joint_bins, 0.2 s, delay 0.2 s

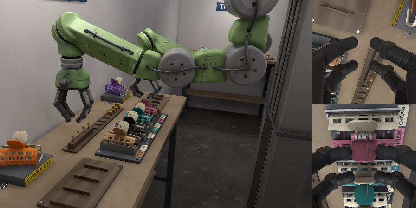R joints -11 -27 69 71 120 147 -48, 435 -126 961, 1 0 -100, -100 0 -1, 26, tips 18 -21 131, 18 21 131, -18 20 130, -18 -20 130. L joints 9 -3 73 42 121 146 -54, 536 272 1018, 1 1 -100, 97 24 1, 15, tips 19 15 146, 18 -16 147, -18 -16 147, -18 16 147. Torso joints 792. Base. Camera 127 899 1333, 23 -91 -35, -96 -26 4

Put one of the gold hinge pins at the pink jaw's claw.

146 141 135 108 127 129 109 52 128 128 128 128 128 128 128 128 128 128 128 128 102 130 124 125 108 119 135 30 128 128 128 128 128 128 128 128 128 128 128 128 128 128 128 128
